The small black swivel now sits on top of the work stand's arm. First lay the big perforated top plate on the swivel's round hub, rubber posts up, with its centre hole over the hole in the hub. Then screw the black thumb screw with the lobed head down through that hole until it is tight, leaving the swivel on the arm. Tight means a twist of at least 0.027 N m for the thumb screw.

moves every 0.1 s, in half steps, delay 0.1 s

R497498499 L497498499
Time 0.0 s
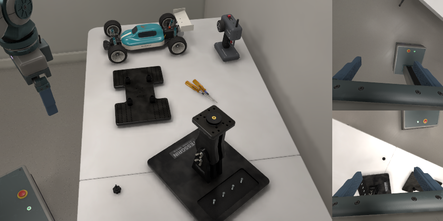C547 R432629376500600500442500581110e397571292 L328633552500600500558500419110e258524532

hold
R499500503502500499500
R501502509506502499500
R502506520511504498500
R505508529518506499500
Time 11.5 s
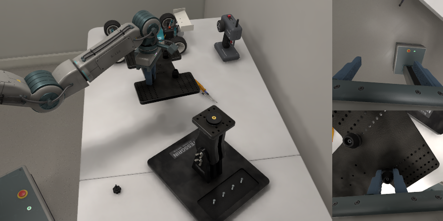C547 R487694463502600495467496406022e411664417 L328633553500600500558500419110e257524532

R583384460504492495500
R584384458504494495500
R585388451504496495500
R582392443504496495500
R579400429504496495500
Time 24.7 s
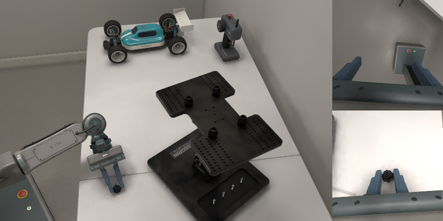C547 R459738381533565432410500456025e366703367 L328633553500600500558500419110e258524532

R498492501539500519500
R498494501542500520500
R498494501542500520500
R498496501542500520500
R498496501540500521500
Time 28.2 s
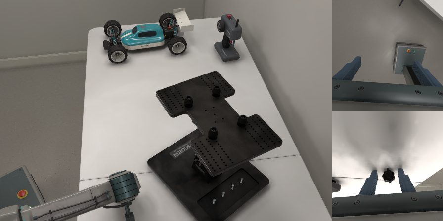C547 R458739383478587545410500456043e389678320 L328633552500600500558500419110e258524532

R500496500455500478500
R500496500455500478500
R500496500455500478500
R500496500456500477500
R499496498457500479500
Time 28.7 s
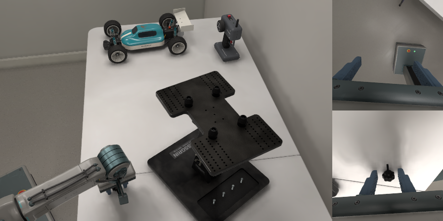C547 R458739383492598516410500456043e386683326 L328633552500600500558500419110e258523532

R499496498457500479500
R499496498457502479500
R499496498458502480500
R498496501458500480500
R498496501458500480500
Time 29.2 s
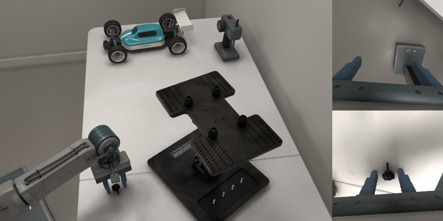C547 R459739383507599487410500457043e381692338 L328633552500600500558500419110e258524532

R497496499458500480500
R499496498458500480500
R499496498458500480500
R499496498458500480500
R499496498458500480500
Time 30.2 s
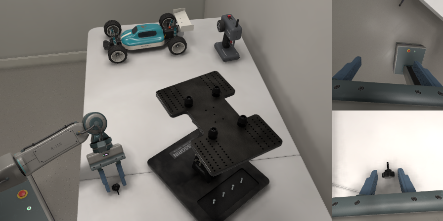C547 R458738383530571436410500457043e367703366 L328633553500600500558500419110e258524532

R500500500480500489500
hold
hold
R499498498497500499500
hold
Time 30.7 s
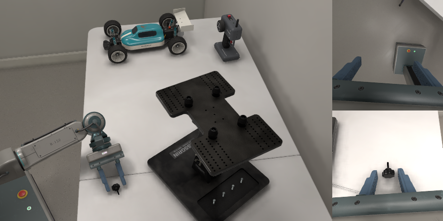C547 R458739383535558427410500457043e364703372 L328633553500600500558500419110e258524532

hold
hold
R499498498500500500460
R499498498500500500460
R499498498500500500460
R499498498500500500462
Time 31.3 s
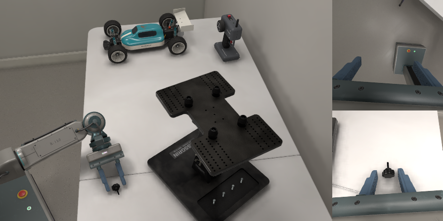C547 R458739383535558426410500457038e364703372 L328633553500600500558500419110e258524532

hold
hold
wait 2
R501490497502500499500
R502478496
R509456495508500498500
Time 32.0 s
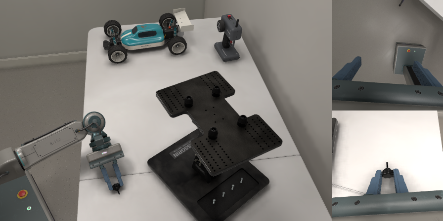C547 R458738383535558426410500457024e364703372 L328633553500600500558500419110e258524532

R519436493514500496500
R535416489525502495500
R551404484533502492500
R561400481539504491500
R564400479543504491500
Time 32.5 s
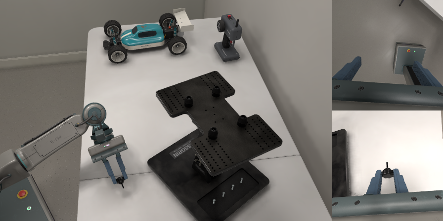C547 R464724382537566435410509458024e370702366 L328633553500600500558500419110e258524532

R561404478543504491500
R560404479542502492500
R556404477540504493500
R553400476538504494500
R550396475536506495500
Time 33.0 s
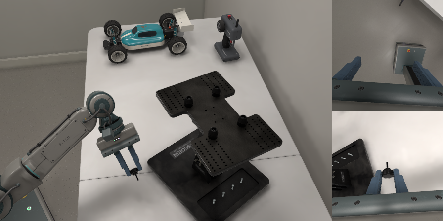C547 R477705377540580455410525466024e387692350 L328633552500600500558500419110e258524532

R549392476536506495500
R548388479537506497500
R548384479537506499500
R548378483538508501500
R551376489539508503500
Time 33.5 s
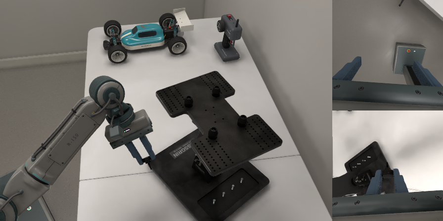C547 R487684373540588475409535477024e403675332 L328633552500600500558500419110e258524532

R556378497541508506500
R561384506543506510500
R567394516543502514500
R569408527545500518500
R570424536543498519500
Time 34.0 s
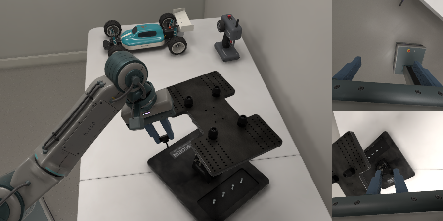C547 R500661373533594500406533491024e417657328 L328633552500600500558500419110e258524532

R567440544542498520500
R565454548539496519500
R562466550536496518500
R558476547533496518500
R555482547531498517500
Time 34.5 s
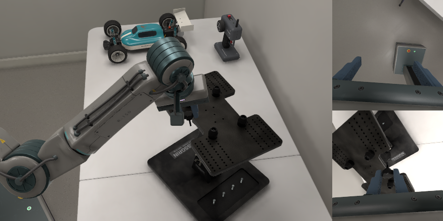C547 R514651382519594527402520497024e429647342 L328633552500600500558500419110e258524532

R550490545528498516500
R547494544528498516500
R542500540525498515500
R538504538524500514500
R535510535520500511500
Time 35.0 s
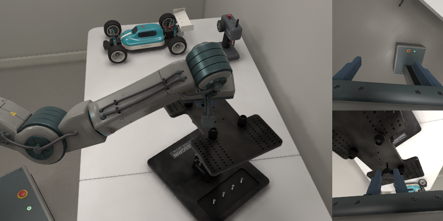C547 R524650391507589546400508498024e437637356 L328633552500600500558500419110e258524532

R530516531518500510500
R525522527515500510500
R520526523512500509500
R516530519508500507500
R510530513506500503500
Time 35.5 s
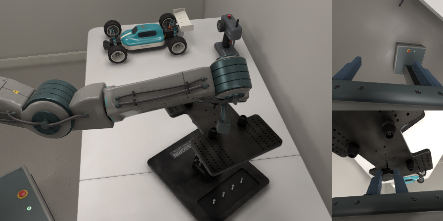C547 R531654397500583556400501499024e441626364 L328633552500600500558500419110e258524532

R501524506
R498516501
R496508500
R496504500
R496502500
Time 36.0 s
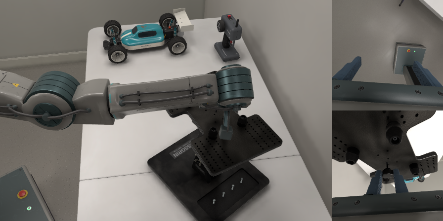C547 R532659398499582558400500499024e442622366 L328633552500600500558500419110e258524532

hold
R496500500
hold
hold
R495496499
hold
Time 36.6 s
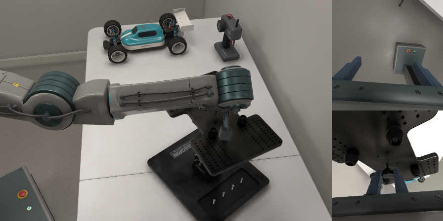C547 R532660398499582558400500499024e442622366 L328633552500600500558500419110e258524532

hold
R493498500
R490502499
R490508499
R490516499
R493518500
R495518499
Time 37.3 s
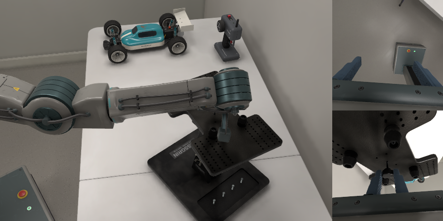C547 R531661398499582558400500499024e441625365 L328633552500600500558500419110e258524532

R496514500
R496508500
R496504500
hold
hold
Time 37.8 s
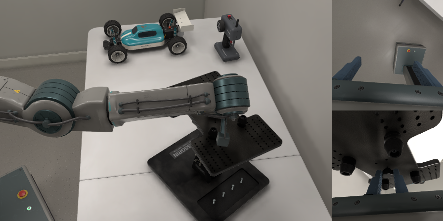C547 R531664398499582558400500499024e441627365 L328633552500600500558500419110e258524532

hold
R496498500500500500515
hold
hold
hold
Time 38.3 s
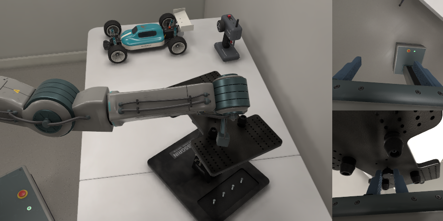C547 R531664398499582558400500499024e441627365 L328633552500600500558500419110e258524532

hold
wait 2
R495496499496500500500
R496496498493500500500
R497496499486500499500
R497496499478500499500
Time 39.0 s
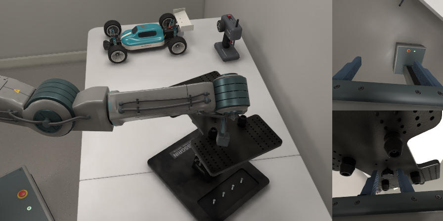C547 R531665398499583556400500499039e441627366 L328633552500600500558500419110e258524532

R496498500467500499500
R496500498460500498500
R496500498455500498500
R496500498453500499500
R496500498453500499500
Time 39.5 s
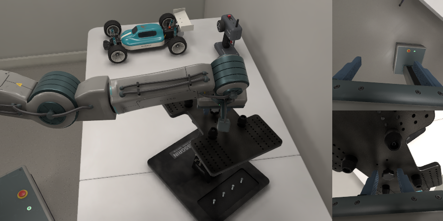C547 R531665398500593538400500499039e441625371 L328633552500600500558500419110e258524532

R496502498455500498500
R498502497459500496500
R498502497464500498500
R496502498473500497500
R496500498481494499497
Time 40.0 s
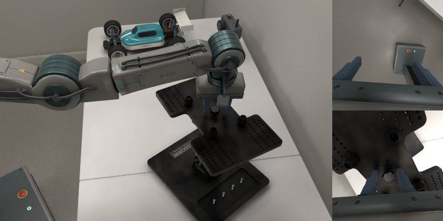C547 R532666397501600508400501499039e442622381 L328633552500600500558500419110e258524532

R496498498490458499500
R496498498495418499500
R495496499497386499500
R495498499497372499500
R495496499498366501500
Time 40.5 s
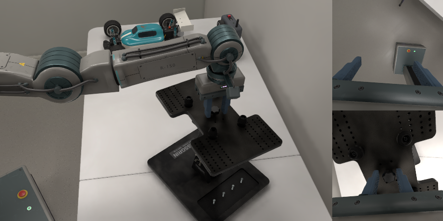C547 R532667397501600500406501465036e442620383 L328633552500600500558500419110e257524532

R495498499500364500500
R496496500500364500500
R495498499500372500500
R495496499499406498500
hold
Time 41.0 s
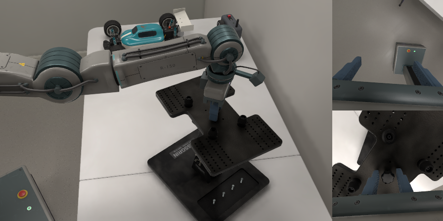C547 R532667397501600500472500404036e442620383 L328633552500600500558500419110e258524532

hold
R497498499500494500500
hold
R496496500
hold
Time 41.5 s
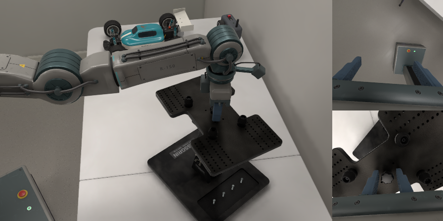C547 R532667397501600500495500400036e442621383 L328633552500600500558500419110e258524532

hold
hold
R496496498500500500497
hold
hold
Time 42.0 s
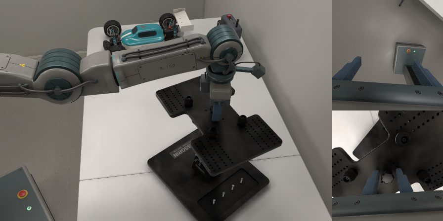C547 R532667397501600500495500400036e441621383 L328633552500600500558500419110e258524532

R495498499500500500497
hold
R495498499500500500497
hold
R495496499500500500497
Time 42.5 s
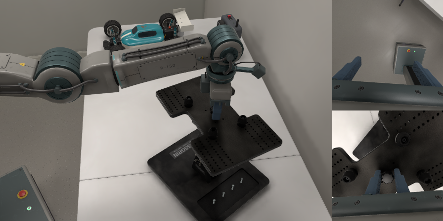C547 R532667397501600500495500400027e442620383 L328633552500600500558500419110e258524532

hold
hold
R495496499500526500500
R495496499502570499500
R495496499502612499500
R496496500502636499500
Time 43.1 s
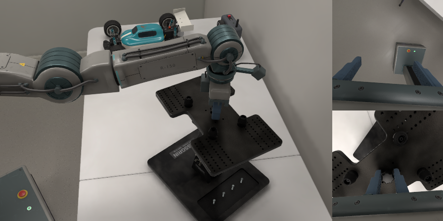C547 R532667397501600500483500401026e442620383 L328633552500600500558500419110e258524532

R496496500502646499500
R496496500502650499500
R496496500502650499500
R497496502502650499500
R497496502502650499500
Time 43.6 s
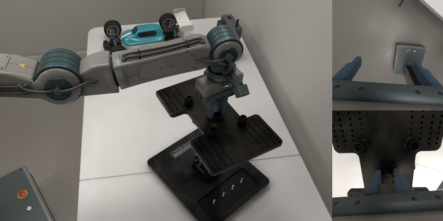C547 R531667397501600500409501460026e441621383 L328633552500600500558500419110e258524532

R496496500502650499500
R497496499502650499500
R497496499502650499500
R497496499502652499500
R496496498503652498500
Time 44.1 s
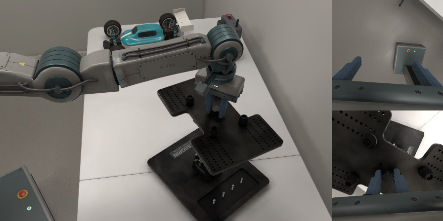C547 R532667397501600500419501558026e442620384 L328633552500600500558500419110e258524532

R496496498503650498500
R496496498502650499500
R495496496502650499500
R494496497502650499500
R494496497502650499500
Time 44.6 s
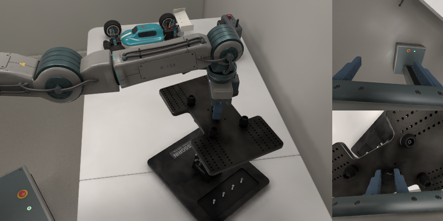C547 R532667398501600500510500599026e442620384 L328633552500600500558500419110e258524532

R495496499503650501500
R495496499503652501500
R495496499502652499500
R495496499502650499500
R495496499502650499500
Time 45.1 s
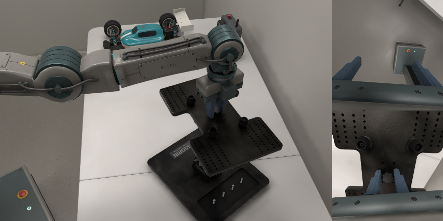C547 R532667397501600500591500541026e442620384 L328633552500600500558500419110e257524532

R495496499502650499500
R495496499502650499500
R495496499502650499500
R495496499502650499500
R495496499502626499510
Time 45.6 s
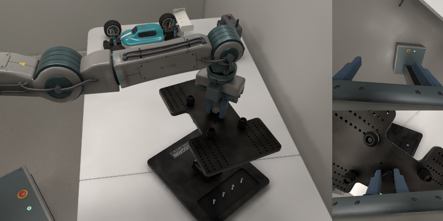C547 R532667397501600500581500442026e442620383 L328633552500600500558500419110e257524532

R493496500502584499500
R493496500500544500500
hold
hold
hold
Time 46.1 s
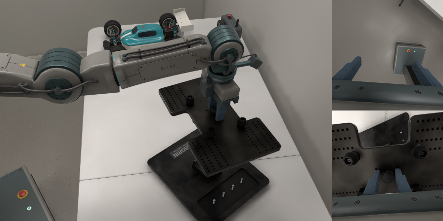C547 R532667397501600500536500407036e442620383 L328633552500600500558500419110e257524532

hold
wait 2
R496496500
hold
hold
R495496499
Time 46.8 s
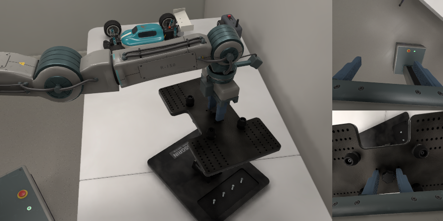C547 R532667397501600500535500406036e442620384 L328633552500600500558500419110e258524532

hold
hold
R496498498500454500500
R495498499499406498500
R495496499499368498500
R495496499499356498500
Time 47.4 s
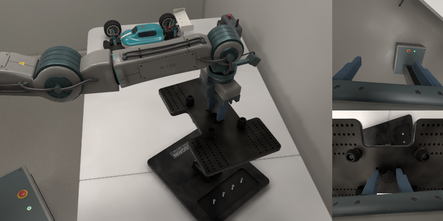C547 R532667397501600500553500415036e442620384 L328633552500600500558500419110e258524532

R495496499498352501500
R495498499498350501500
R495496499498350501500
R495496499498350501500
R495496499498350501500
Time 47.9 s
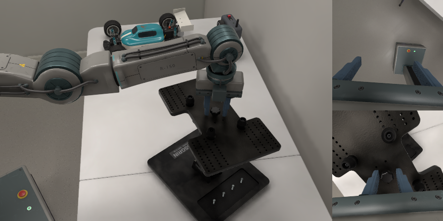C547 R532667397501600500600499500036e442621383 L328633552500600500558500419110e258524532

R495496499499350498500
R496498500499348498500
R495498499499348498500
R496498500498350501500
R495496499498350501500
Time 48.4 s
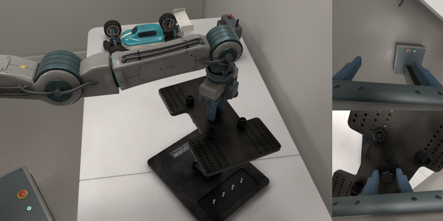C547 R531667397501600500550499587036e441622383 L328633552500600500558500419110e258524532

R496496500498350501500
R495496499497350499500
R495496499497350499500
R495496499497350499500
R495498499498350501500
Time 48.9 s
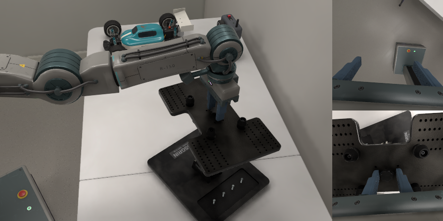C547 R531667397501600500450501587036e441621383 L328633552500600500558500419110e258524532

R496498498498350501500
R495496499498350501500
R495496499499350498500
R495496499499348498500
R496498498499348498500
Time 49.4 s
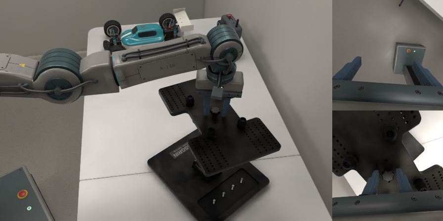C547 R531666397501600500400501500036e441621383 L328633552500600500558500419110e258524532

R497496499498350501500
R496496500498350501497
R496496500498350501500
R495498499499356498500
R495498499499394498500
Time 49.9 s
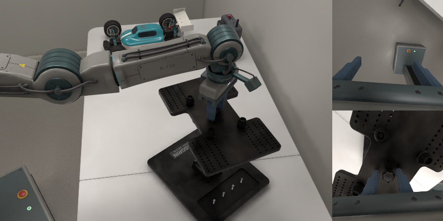C547 R531667397501600500450500414036e442621383 L328633552500600500558500419110e258524532

R495498499499446498500
R495496499500520500497
R496496500502582499500
R496496500503624501497
R497496499502644499500
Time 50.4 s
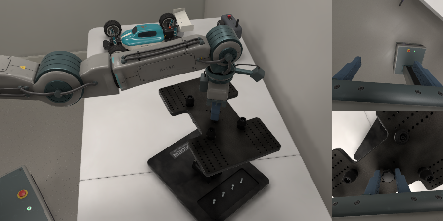C547 R531667397501600500476500403030e441622383 L328633552500600500558500419110e258524532

R496496500503648501497
R495496499502650499500
R495496499502650499500
R495496499502650499500
R496496500503650501500
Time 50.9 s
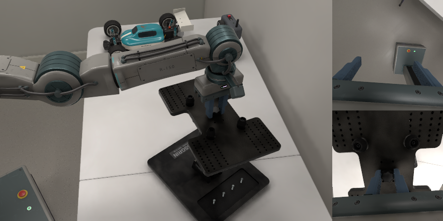C547 R531667397501600500405501469026e441622383 L328633552500600500558500419110e258524532

R496496500503650501500
R496496500502650499500
R496496500502652499500
R496496500502652499500
R496496500502650499500
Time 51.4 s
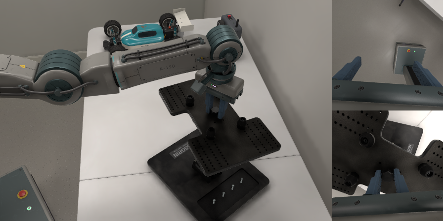C547 R531667397501600500426501567026e441622383 L328633552500600500558500419110e257524532

R495496499502650499500
R496496500502650499500
R496496500502650499500
R496496500502650499500
R496496500503650498500
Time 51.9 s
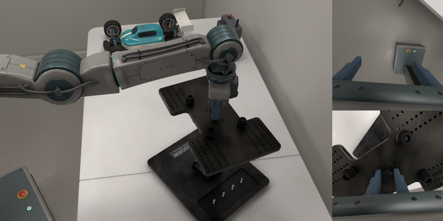C547 R531667397501600499521500598026e441621383 L328633552500600500558500419110e258524532

R496496500503650498500
R496496500503650498500
R496496500502650499500
R496496500502652499500
R496496500502652499500
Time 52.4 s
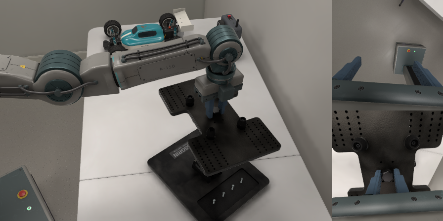C547 R531667397501600500595499532026e441622383 L328633552500600500558500419110e258524532

R496496500503650498500
R496496500503650498500
R497496499502650499500
R496496498502644499509
R497496499502606499500
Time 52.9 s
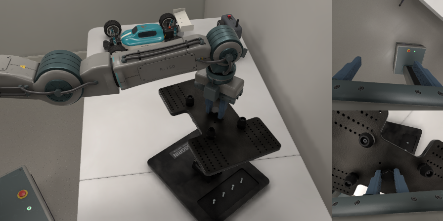C547 R531667397501600500575500434026e441621383 L328633552500600500558500419110e258524532

R496496498501562497500
R495496499500526500500
hold
R496496500500502500500
R496496500
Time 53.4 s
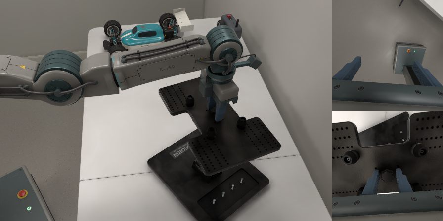C547 R531667397501600500536500407035e441622383 L328633552500600500558500419110e258524532

hold
hold
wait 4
R493496500
R490496499
hold
